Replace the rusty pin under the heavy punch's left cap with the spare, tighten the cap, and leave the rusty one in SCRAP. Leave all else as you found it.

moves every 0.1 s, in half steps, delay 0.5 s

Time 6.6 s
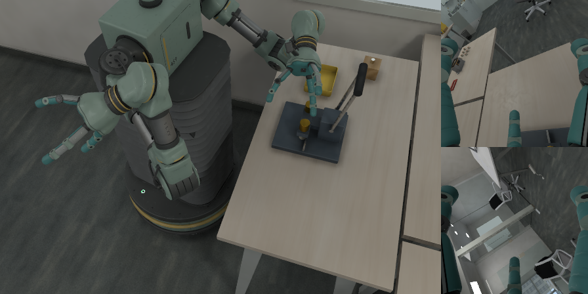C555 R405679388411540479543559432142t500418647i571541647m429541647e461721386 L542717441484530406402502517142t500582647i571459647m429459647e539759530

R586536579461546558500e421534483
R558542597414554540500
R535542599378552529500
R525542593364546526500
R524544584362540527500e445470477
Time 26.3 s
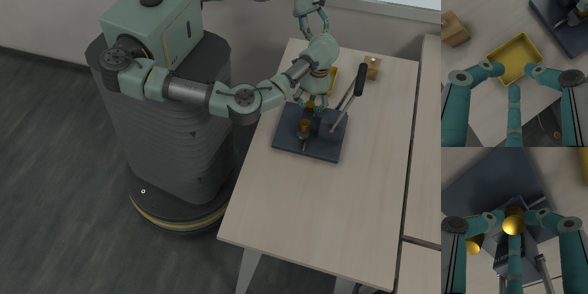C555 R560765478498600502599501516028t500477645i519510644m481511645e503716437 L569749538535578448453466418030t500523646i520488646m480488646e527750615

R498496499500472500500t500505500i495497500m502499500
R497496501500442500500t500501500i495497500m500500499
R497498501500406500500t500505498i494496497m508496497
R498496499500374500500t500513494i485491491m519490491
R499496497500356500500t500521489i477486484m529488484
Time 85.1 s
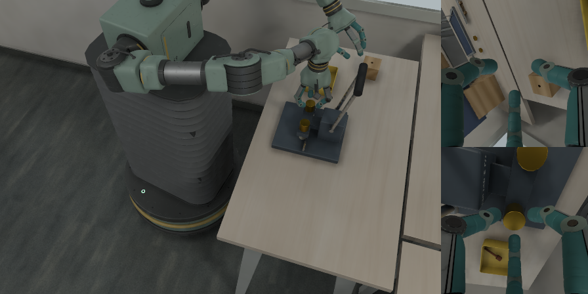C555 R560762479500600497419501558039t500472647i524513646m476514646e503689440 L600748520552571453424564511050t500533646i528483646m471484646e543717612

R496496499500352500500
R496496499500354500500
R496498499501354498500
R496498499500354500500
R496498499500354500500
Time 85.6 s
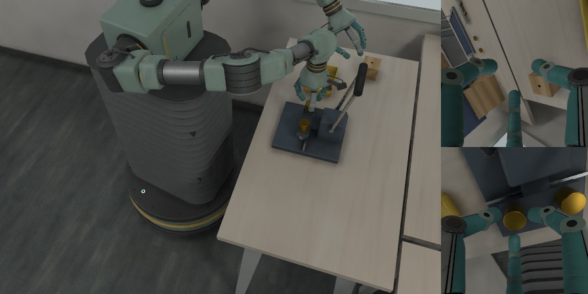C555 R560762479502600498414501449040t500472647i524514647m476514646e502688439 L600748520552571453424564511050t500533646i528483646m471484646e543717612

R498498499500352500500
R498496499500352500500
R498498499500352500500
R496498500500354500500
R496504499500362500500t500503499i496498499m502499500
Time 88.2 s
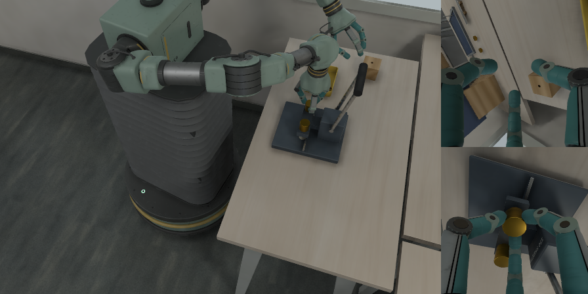C555 R560765479500600503576502435025t500480646i518509646m482512646e502689438 L600748520552571453424564511050t500533646i528483646m471484646e543717612

R496494500501652498500t500520490i473488484m525483483
R496494500501652498500t500518491i476490486m523484486
R496494500501650498500t500520490i473489484m525482484
R495494502500650500500t500522488i471487481m528481481
R495494502500650500500
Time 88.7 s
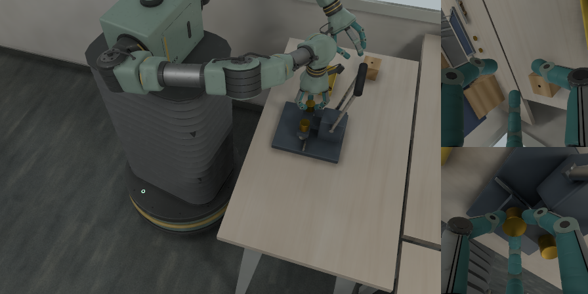C555 R560765478503600501479501402025t500480646i518509646m482511646e502690437 L600748520552571453424564511050t500533646i528483646m471484646e543717612

R496494500500652500500m527481481
R496494500500652500500
R497494501500652500500
R497494501500652500500
R497494501500652500500
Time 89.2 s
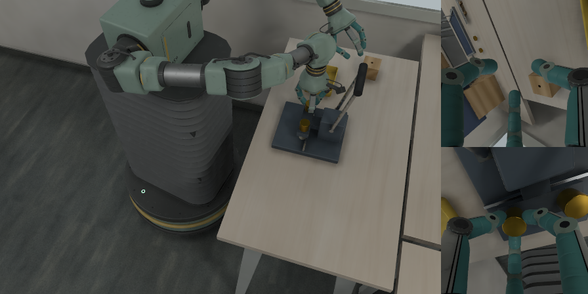C555 R560765478502600498404502472024t500480646i518509646m482511646e502691438 L600748520552571453424564511050t500533646i528483646m471484646e543717612

R497494501500652500500
R497494501498650499500i470488481
R497494501498650499500
R497494501500650500500
R497494501500644500500e500522496
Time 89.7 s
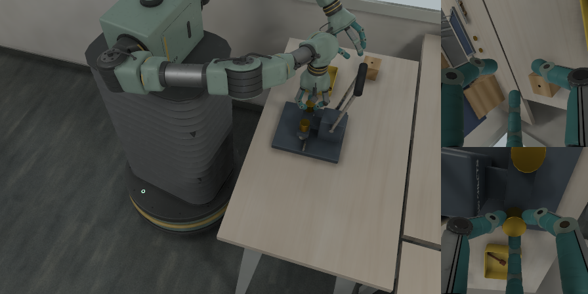C555 R560765478499600497430501572024t500480646i518509646m482511646e503692440 L600748520552571453424564511050t500533646i528483646m471484646e543717612

R498494499500604500500
R498494499500558500500
hold
hold
hold
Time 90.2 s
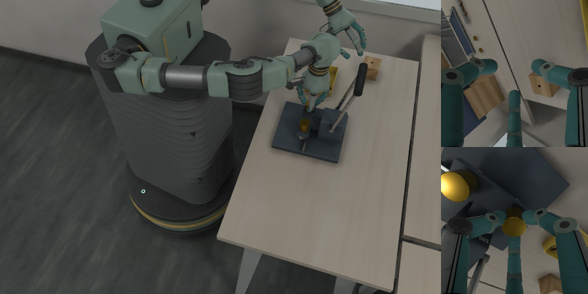C555 R560765478497600499530502595024t500480646i517509646m482510646e504695440 L600748520552571453424564511050t500533646i528483646m471484646e543717612

hold
R498490499500494500500t500512495i484494492m515490492
R498484499500480500500t500499500i499500500m501500500
R498478499500442500500t500499500i501501500m499501500
R498474499501400498500t500498500i502501500m498501500
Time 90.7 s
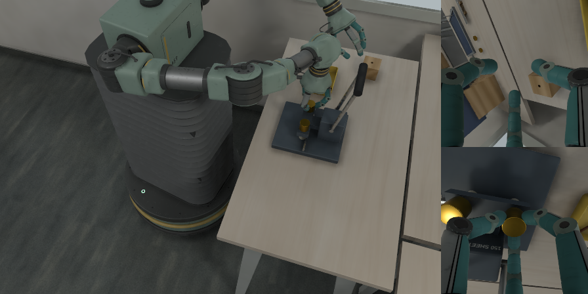C555 R560765479497600500562502579024t500480646i517509646m481510646e504697439 L600748520552571453424564511050t500533646i528483646m471484646e543717612

R496480499501370498500t500498499i503501499m498502499
R494490500500356500500t500496500i505502500m496503500
R494496500500354500500t500496500i504503500
R496498500500354500500i503502500
R496498499500354500500
R496498499500354500500i501501500
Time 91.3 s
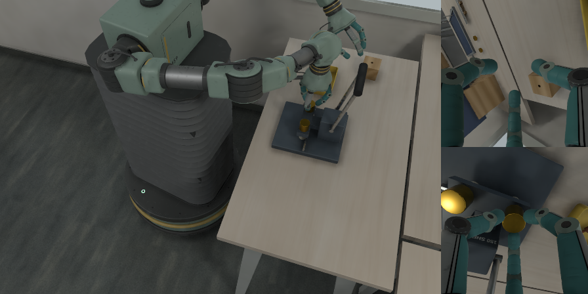C555 R560763479497600500539502592029t500477647i519511647m480511647e503694439 L600748520552571453424564511050t500533646i528483646m471484646e543717612

R496496499500352500500
R496496499500352500500
R496498499500352500500
R496498500500354500500
R496498499501354498500
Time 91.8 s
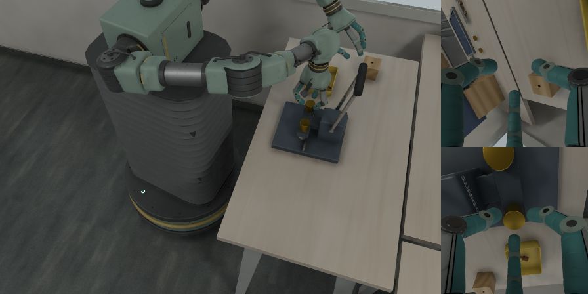C555 R560762479499600497441501581039t500473646i524513646m476514647e503691440 L600748520552571453424564511050t500533646i528483646m471484646e543717612

R496496499501354498500
R496498499500352500500
R496498499500352500500
R498498499500354500500
R498496499500354500500
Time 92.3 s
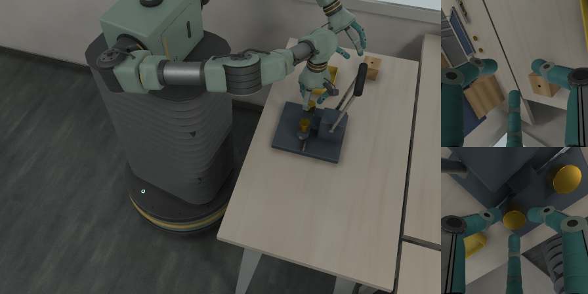C555 R560762479501600497401501489039t500473646i524514646m476514647e502689439 L600748520552571453424564511050t500533646i528483646m471484646e543717612

R498496499500354500500
R496496499500352500500
R496498499500352500500
R496498499500352500500
R498498499500354500500
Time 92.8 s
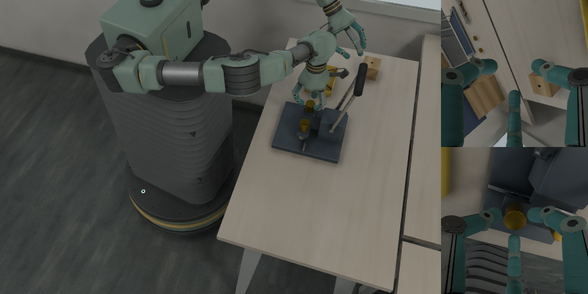C555 R560762479503600500451501413039t500473646i524514646m476514647e502688438 L600748520552571453424564511050t500533646i528483646m471484646e543717612

R498498499500356500500m501500500
R498508499500370500500t500505498i494496498m507496497
R496516499500392500500t500501500i498499500m502499500
R496516500500430500500t500506498i492495497m508495497
Rt500498501i501501501m499501501
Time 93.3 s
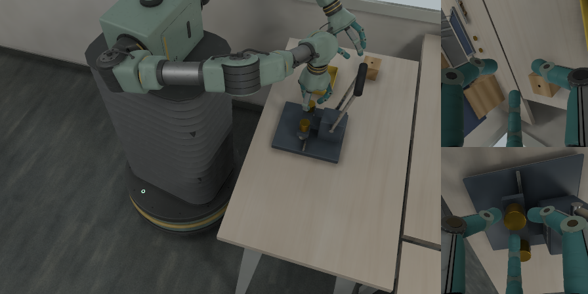C555 R560762478501600502560501420039t500473646i524514646m476514647e502687438 L600748520552571453424564511050t500533646i528483646m471484646e543717612

Rt500499501m498502501
Ri504502502m497503502
Ri502501501m498502501
R496498499m499500500
R496498499500502500500t500505500i495498500m505497500
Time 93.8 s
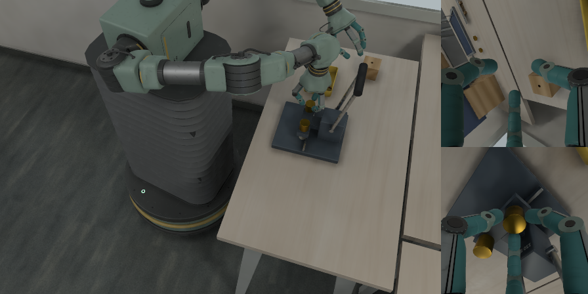C555 R560764478499600502600502493032t500475646i520512645m479512646e502689439 L600748520552571453424564511050t500533646i528483646m471484646e543717612

R496498499500506500500
R496498499500516500500t500505500i495497500
R496498499500528500500t500501500i495497500m500500499
R496498499500558500500t500509496i489494494m512493494
R496498499500594500500t500515493i481489489m521487489
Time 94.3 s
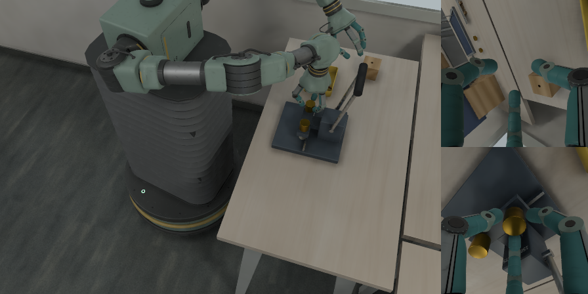C555 R560764479499600502600501498036t500474647i522513647m477513647e503689439 L600748520552571453424564511050t500533646i528483646m471484646e543717612

R496498499501626498500t500517492i479489487m522485487
R496496499501644498500m521486488
R496496500501650498500
R496494500500652500500t500517492i477490487m521485487
R496494500500652500500t500519490i474489485m524484485e502510501
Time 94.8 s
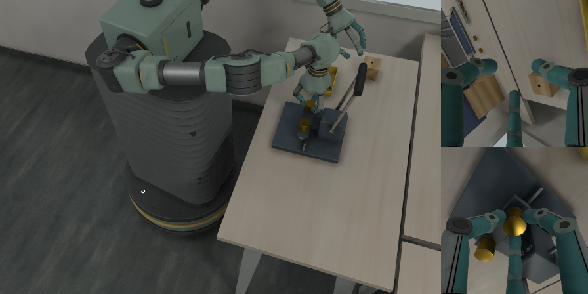C555 R560765479499600503597502478027t500479646i518510647m481512647e503689439 L600748520552571453424564511050t500533646i528483646m471484646e543717612

R496494500500652500500t500518491i476490486m522484486
R496496500501652498500t500519491i475488485m524483485
R496494500501650498500t500521489i472486482m526482482
R496494500500650500500t500522488i471486481m528481481
R496494500500652500500
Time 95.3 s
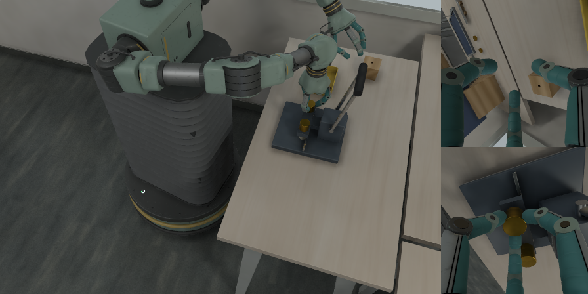C555 R560765479502600502532501405025t500480646i518509646m482512646e502689438 L600748520552571453424564511050t500533646i528483646m471484646e543717612

R496494500500652500500
R496494500500652500500
R496494500500652500500
R496494500500652500500
R496494500500652500500
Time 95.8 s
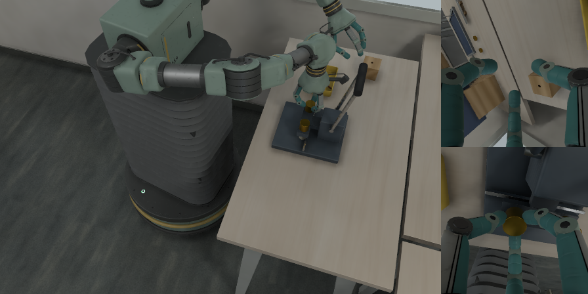C555 R560765478503600499432501427025t500480646i518510646m482511646e502690437 L600748520552571453424564511050t500533646i528483646m471484646e543717612

R496494500500650500500
R497494501500650500500
R497494501498650499500
R497494501498652499500
R497494501500652500500m526481482e505522504
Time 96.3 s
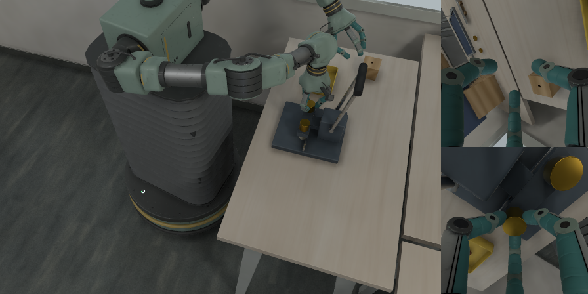C555 R560765478501600497403501526025t500480646i518510646m482511646e503692439 L600748520552571453424564511050t500533646i528483646m471484646e543717612

R497494501500652500500
R497494501500652500500
R497494501500626500500
R498494499501580498500
hold
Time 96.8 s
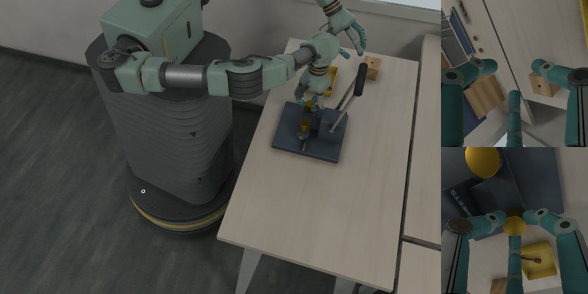C555 R560765478498600498477502597025t500480646i518510646m482511646e504694440 L600748520552571453424564511050t500533646i528483646m471484646e543717612

hold
hold
hold
R498490499500494500500t500517491i478489487m521487487
R498486499500480500500t500506498i492496497m508495497
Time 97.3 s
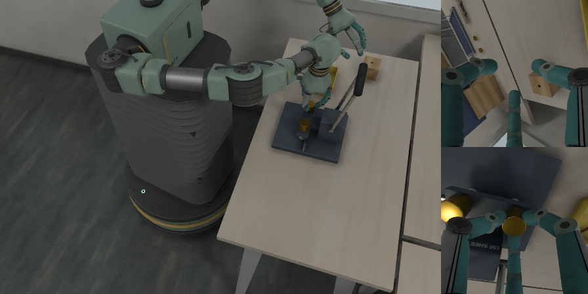C555 R560765479497600500560502580025t500479646i517510646m481510646e504697439 L600748520552571453424564511050t500533646i528483646m471484646e543717612

R498478499500442500500t500499500i501500500m499500500
R498474499500400500500t500498500i502501500m499501500
R496476499501370498500t500498499i503502499m498502499
R496488500500358500500t500497500i503502500m497503500
R496498500500354500500t500496500i505503500m496503500
R496498499500354500500
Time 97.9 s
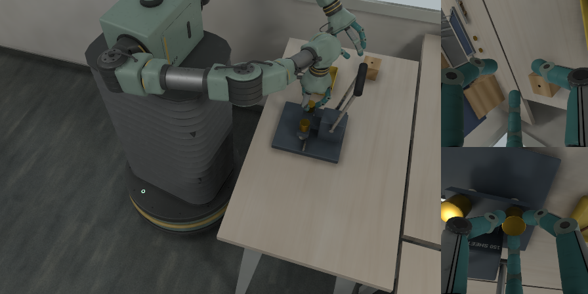C555 R560765479496600500557502582027t500478647i518510647m480510647e504697438 L600748520552571453424564511050t500533646i528483646m471484646e543717612

R496498499500352500500t500498500
R496498499500352500500
R496498500500352500500
R496498499500354500500
R496496499500354500500
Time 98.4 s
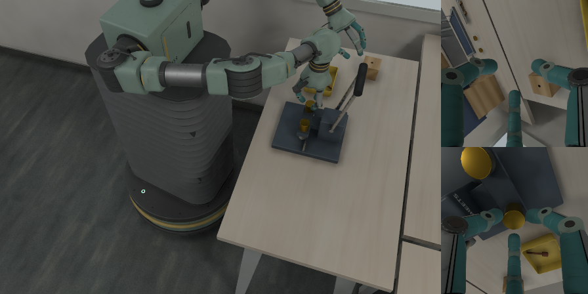C555 R560762479498600498480501598035t500474646i521513646m477512647e503692440 L600748520552571453424564511050t500533646i528483646m471484646e543717612

R496496499500354500500
R496496499501352498500
R496498499501352498500
R496498499500354500500
R496498499500354500500
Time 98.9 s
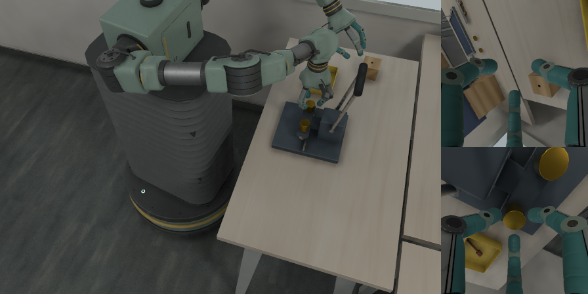C555 R560762479500600497405501531039t500473646i524514646m476514647e503690440 L600748520552571453424564511050t500533646i528483646m471484646e543717612

R496496499500354500500
R496496499500352500500
R496496499500352500500
R498498499500352500500
R498498499500354500500
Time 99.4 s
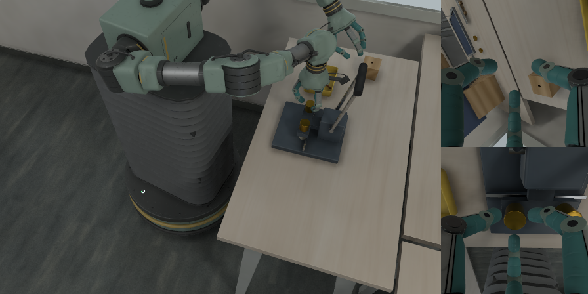C555 R560762479503600499434501425039t500473646i524514646m476514647e502688438 L600748520552571453424564511050t500533646i528483646m471484646e543717612

R498498499500354500500
R496498499500354500500
R496498499500356500500m501500500
R496508499500370500500t500505498i493496497m508496497
R498516499500392500500t500501500i499499500m502499500
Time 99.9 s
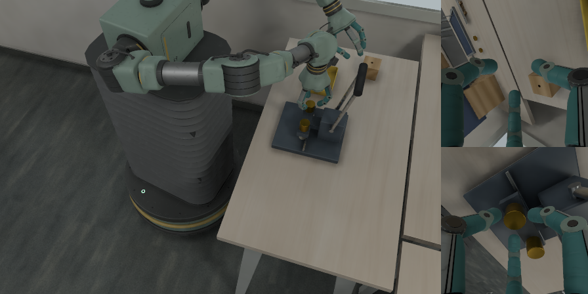C555 R560762478502600502532501405039t500473646i524514646m476514647e502688437 L600748520552571453424564511050t500533646i528483646m471484646e543717612

R497516501500430500500t500507498i491494497m509495496
R497508501500464500500t500499501i502501501m498502501
Ri502501501
Rt500497502i504502502m497503502
Rt500498501m498501501
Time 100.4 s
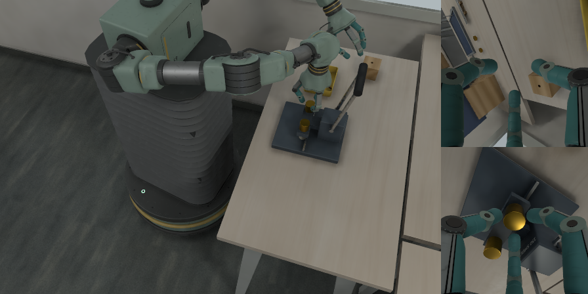C555 R560763478499600503597501476033t500475645i521513645m479512645e502688439 L600748520552571453424564511050t500533646i528483646m471484646e543717612

R496498499
R496498499500502500500t500506500i496498500m504497500
R496498499500506500500
R496498499500516500500t500506500i495497500m504497500
R496496499500530500500t500501500i495497500m500500499
R496498499501558498500t500506498i495497498m506496498
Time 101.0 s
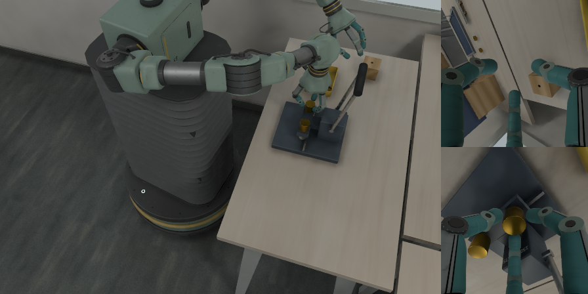C555 R560765479498600502600502499036t500474647i523513647m478513647e503689439 L600748520552571453424564511050t500533646i528483646m471484646e543717612

R496498499501594498500t500515493i484491491m517489491
R496498499501626498500t500519491i479489487m523486488
R496496499500644500500i479490488m521487488
R496496499500650500500t500517492i479491488m520486488
R496496499500652500500e501514496
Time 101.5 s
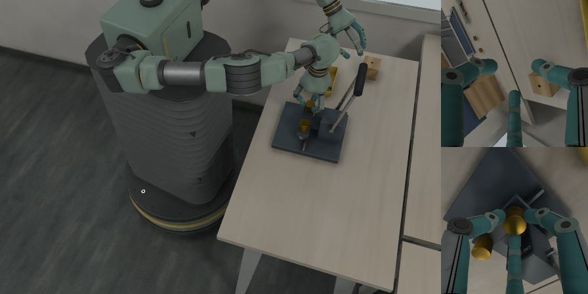C555 R560765479498600503599502488029t500478647i519511647m479512647e503689439 L600748520552571453424564511050t500533646i528483646m471484646e543717612

R496496499500652500500t500518491i477491487m521485487
R496496499501652498500t500517492i478492488m519486488
R496496500500652500500t500519490i475491486m522484486
R496496500500650500500t500521489i473489484m525483484
R496496500500650500500t500523487i471488481m527482481
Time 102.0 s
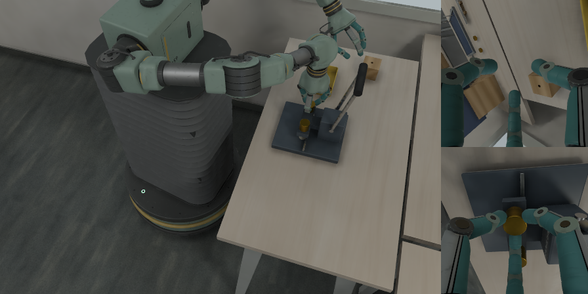C555 R560765479501600502552501414025t500480647i519509646m482512646e502689438 L600748520552571453424564511050t500533646i528483646m471484646e543717612

R496496500500652500500
R494496500500652500500m527481481
R494496500500652500500
R495496502500652500500
R495496502500652500500
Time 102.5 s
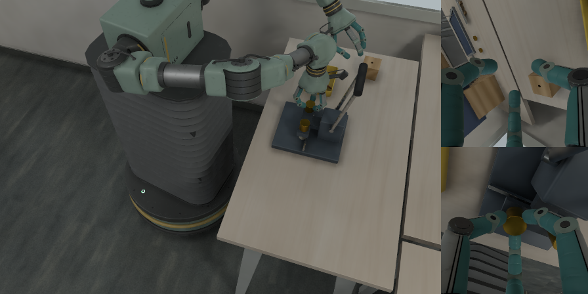C555 R560765478503600500449501414025t500480646i518509646m482511646e502691437 L600748520552571453424564511050t500533646i528483646m471484646e543717612

R495496502500652500500
R495496502500650500500
R495496502500650500500
R497496503500650500500
R497496503500652500500
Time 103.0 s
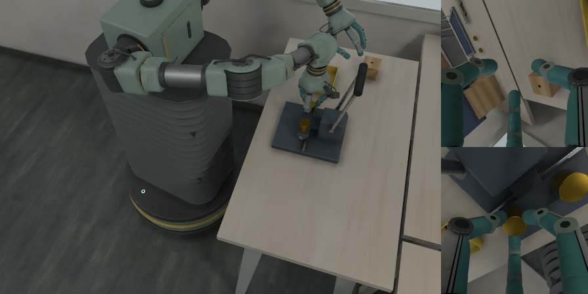C555 R560765478501600497400501505025t500480646i518509646m481511646e503692438 L600748520552571453424564511050t500533646i528483646m471484646e543717612

R497496503500652500500i471489482
R497496503500652500500
R497496501500650500500
R497494501500626500500
R499496502500580500500
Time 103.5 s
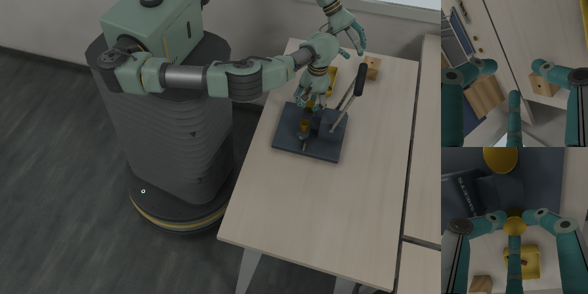C555 R560765478498600497457502590025t500480646i518509646m481511646e503694439 L600748520552571453424564511050t500533646i528483646m471484646e543717612

hold
hold
hold
hold
R498490499501494498500t500512495i484494493m515490493
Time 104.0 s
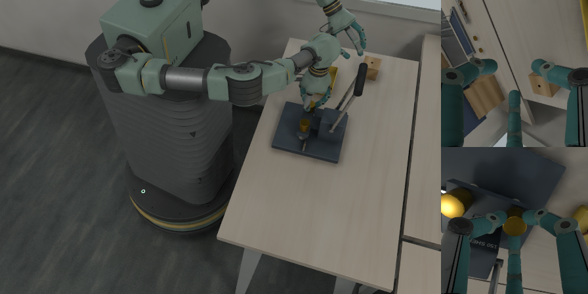C555 R559765478497600500554502584025t500480646i517510646m481511646e504697439 L600748520552571453424564511050t500533646i528483646m471484646e543717612

R498486499501480498500t500501500i499500500m501500500
R498480499501442498500t500499500i501501500m499501500
R497476501500400500500t500498499i502501499m498501499
R497478501500370500500t500497499i502501499m497502499
R497488501500356500500t500495500i504502500m496502500
R496496499500354500500m497502500
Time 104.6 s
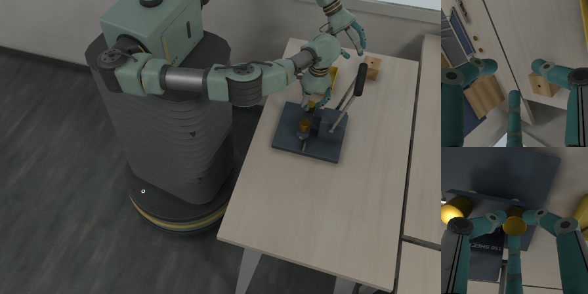C555 R559765478497600500561502579026t500480646i518510646m480511647e504697438 L600748520552571453424564511050t500533646i528483646m471484646e543717612

R496498499500352500500t500497500i503502500
R496496500500352500500i502501500m500501500
R496496500500352500500t500499500
R496498500500354500500
R496498499500354500500
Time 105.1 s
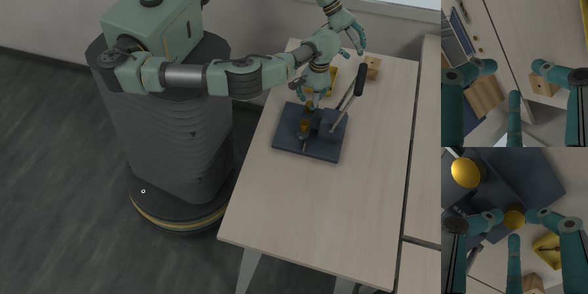C555 R560762479498600498490502599035t500474646i521512646m477513646e503693439 L600748521552571453424564511050t500533646i528483646m471484646e543717612

R496498499500354500500
R496496499500354500500
R496496499500354500500
R496496499500352500500
R496498499500352500500
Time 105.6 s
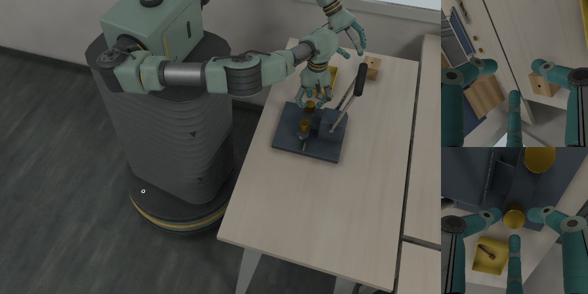C555 R560762479500600497409501540039t500472646i524514646m476514646e503690440 L600748520552571453424564511050t500533646i528483646m471484646e543717612

R496498499500352500500
R498498499500354500500
R498496499500354500500
R498496499500354500500
R496496499500352500500
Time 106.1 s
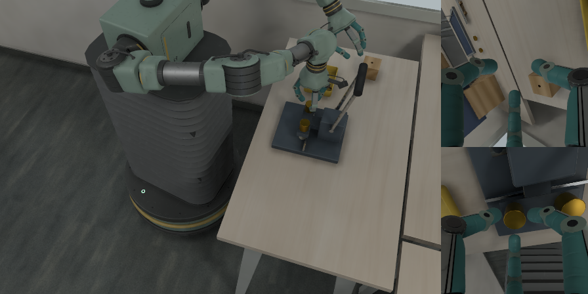C555 R560762479503600499419501441039t500472646i524514646m476514646e502688438 L600748520552571453424564511050t500533646i528483646m471484646e543717612

R496498499502352501500
R496498499502352501500
R498498499500354500500
R498500499500356500500t500502500i499499500m502499500
R498508499500370500500t500506498i493496498m507496498
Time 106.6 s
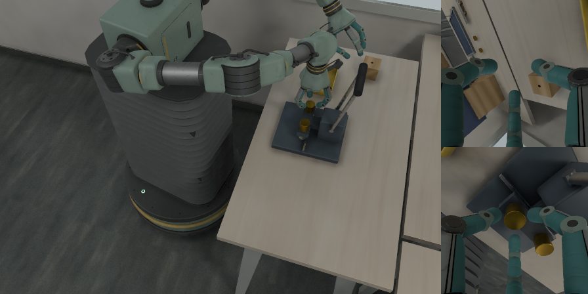C555 R560762479502600501511501401039t500472646i524514646m476514646e502688438 L600748520552571453424564511050t500533646i528483646m471484646e543717612

R496516499500392500500t500501500i499499500m501499500
R496516499500430500500t500507498i491495497m509495497
Rt500498501i502501501m498501501
hold
Rt500496501i504503502m496503502
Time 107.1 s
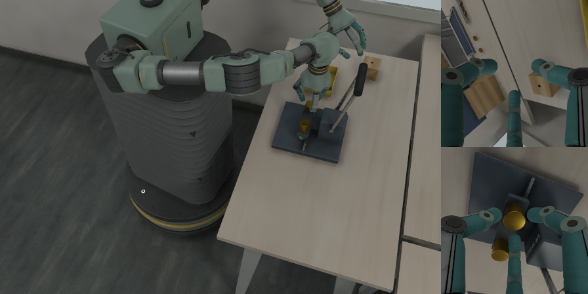C555 R560762479499600503591502460037t500473646i523513646m477514646e502688438 L600748520552571453424564511050t500533646i528483646m471484646e543717612

Rt500498501i502502501
Ri501501500m499501500
R496498500500502500500t500505500i496497500m505497500
R496498500500506500500
R496498500500516500500t500506500
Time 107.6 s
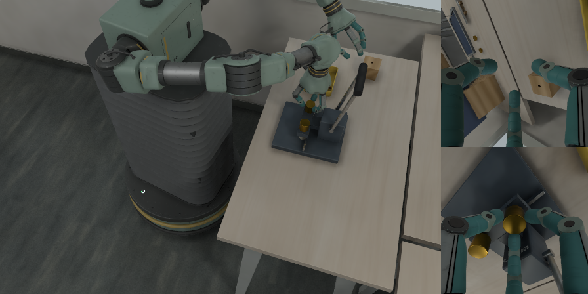C555 R560765478498600502600502498033t500475646i521512646m479512646e503689439 L600748520552571453424564511050t500533646i528483646m471484646e543717612

R496496499501528498500t500503500i495497500m501500500
R496496499501556498500t500506498i493496497m508495496
R496498499501594498500t500516492i479489488m522486487
R496498499500626500500t500520489i474487483m527483483
R496496499500644500500i475488484m525483484
R496496499500650500500e501512496
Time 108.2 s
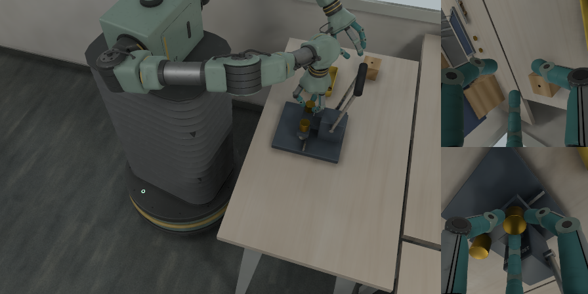C555 R560765478498600502600502495029t500478647i520511647m480512647e503689439 L600748520552571453424564511050t500533646i528483646m471484646e543717612

R496496499500650500500
R496496499501650498500i475489485
R496496500501650498500
R496496500501652498500t500521488i472488482m527481481
R496496500500652500500t500524487i469486479m530480478
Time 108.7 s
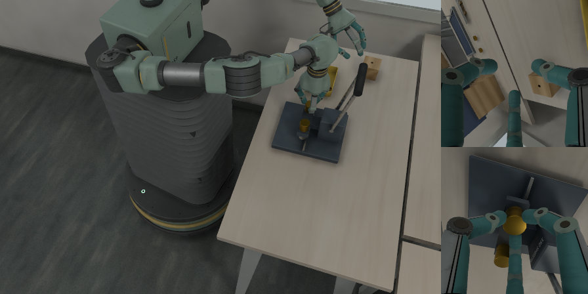C555 R560765479500600503576501436025t500480646i518509646m482512646e502689438 L600748520552571453424564511050t500533646i528483646m471484646e543717612

R496496500500652500500t500526485i466484476m533478475
R496496500500650500500
R496496500501650498500i466485476
R496496500501650498500m532478475
R496496500500650500500
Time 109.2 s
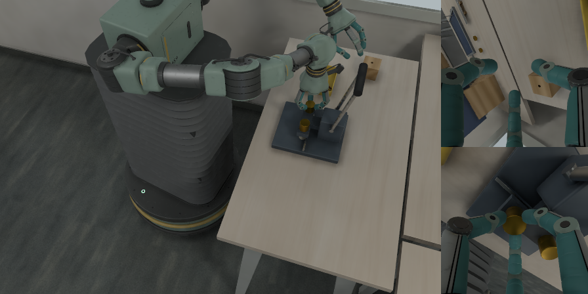C555 R560765478503600501480501402025t500480646i518509646m482512646e502691437 L600748520552571453424564511050t500533646i528483646m471484646e543717612

R496496500500650500500
R496496500500650500500
R497496501500652500500
R497496501500652500500
R497496501500652500500e505520508
